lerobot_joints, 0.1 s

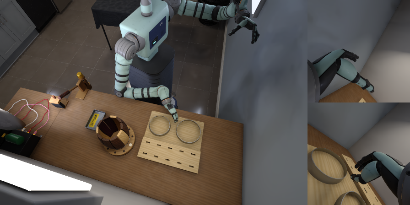R joints -5 29 -23 119 -16 -83 94, 416 -325 108, 45 -30 -84, 71 -45 53, 20, tips 13 24 104, 18 56 106, 4 56 105. L joints 74 37 -27 92 87 -52 94, 539 -20 603, -4 -98 -22, -99 7 -15, 81, tips 13 10 103, 18 -89 104, 3 -89 105. Torso joints 382. Base. Camera 581 -717 1115, -31 37 -88, 82 57 -5
{"right_j1.pos": -5.0, "right_j2.pos": 29.0, "right_j3.pos": -22.9, "right_j4.pos": 118.7, "right_j5.pos": -15.5, "right_j6.pos": -82.8, "right_j7.pos": 93.7, "right_grip.pos": 24, "right_thumb_x.pos": 13.1, "right_thumb_y.pos": 23.5, "right_thumb_z.pos": 104.0, "right_index_x.pos": 17.8, "right_index_y.pos": 55.6, "right_index_z.pos": 105.6, "right_middle_x.pos": 3.5, "right_middle_y.pos": 55.7, "right_middle_z.pos": 105.1, "left_j1.pos": 73.6, "left_j2.pos": 37.5, "left_j3.pos": -27.1, "left_j4.pos": 92.2, "left_j5.pos": 86.8, "left_j6.pos": -52.4, "left_j7.pos": 94.0, "left_grip.pos": 100, "left_thumb_x.pos": 12.7, "left_thumb_y.pos": 10.3, "left_thumb_z.pos": 103.3, "left_index_x.pos": 17.8, "left_index_y.pos": -89.0, "left_index_z.pos": 104.3, "left_middle_x.pos": 3.4, "left_middle_y.pos": -89.5, "left_middle_z.pos": 105.3, "t1.pos": 381.9, "forward.pos": 0.0, "left.pos": 0.0, "turn_left.pos": 0.0}

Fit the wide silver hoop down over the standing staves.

{"right_j1.pos": -2.7, "right_j2.pos": 31.6, "right_j3.pos": -29.8, "right_j4.pos": 111.6, "right_j5.pos": -24.5, "right_j6.pos": -71.4, "right_j7.pos": 98.1, "right_grip.pos": 24, "right_thumb_x.pos": 13.2, "right_thumb_y.pos": 23.4, "right_thumb_z.pos": 104.0, "right_index_x.pos": 17.5, "right_index_y.pos": 55.5, "right_index_z.pos": 104.8, "right_middle_x.pos": 3.6, "right_middle_y.pos": 56.0, "right_middle_z.pos": 104.9, "left_j1.pos": 73.5, "left_j2.pos": 37.5, "left_j3.pos": -27.1, "left_j4.pos": 92.3, "left_j5.pos": 86.7, "left_j6.pos": -52.3, "left_j7.pos": 94.0, "left_grip.pos": 100, "left_thumb_x.pos": 12.7, "left_thumb_y.pos": 10.2, "left_thumb_z.pos": 103.3, "left_index_x.pos": 17.8, "left_index_y.pos": -89.0, "left_index_z.pos": 104.3, "left_middle_x.pos": 3.4, "left_middle_y.pos": -89.4, "left_middle_z.pos": 105.3, "t1.pos": 382.7, "forward.pos": -0.1, "left.pos": -0.1, "turn_left.pos": 0.0}
